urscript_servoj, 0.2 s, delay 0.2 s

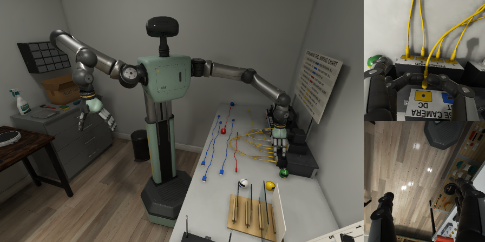R joints 32 130 -27 136 -72 31 56, 269 -469 367, 0 0 -100, 42 91 0, 126, tips 0 -75 145, 23 74 147, 0 74 147, -23 74 147. L joints 80 51 -98 61 -67 -3 53, 612 487 92, 10 7 -99, -67 74 -2, 2, tips 0 13 127, 23 -81 144, 0 -7 130, -23 -78 145. Torso joints 817. Base. Camera 1086 -478 764, -77 44 -46, 51 86 -2
servoj([0.5552, 2.2700, -0.4676, 2.3774, -1.2505, 0.5336, 0.9773]) # right
rq_move(0) # right
set_thumb([0.000, -0.075, 0.145]) # right
set_index([0.023, 0.074, 0.147]) # right
set_middle([0.000, 0.074, 0.147]) # right
set_ring([-0.023, 0.074, 0.147]) # right
servoj([1.3929, 0.8890, -1.7169, 1.0642, -1.1765, -0.0482, 0.9228]) # left
rq_move(250) # left
set_thumb([0.000, 0.013, 0.127]) # left
set_index([0.023, -0.081, 0.144]) # left
set_middle([0.000, -0.007, 0.130]) # left
set_ring([-0.023, -0.078, 0.145]) # left
set_torso([0.817])
set_base([0.000, 0.000, 0.0000])

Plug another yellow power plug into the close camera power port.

servoj([1.3964, 0.8540, -1.7227, 0.9697, -1.1724, -0.0102, 0.8713]) # left
rq_move(255) # left
set_thumb([0.000, 0.005, 0.123]) # left
set_index([0.023, -0.077, 0.146]) # left
set_middle([0.000, 0.008, 0.121]) # left
set_ring([-0.023, -0.077, 0.146]) # left
set_base([0.000, 0.000, 0.0001])
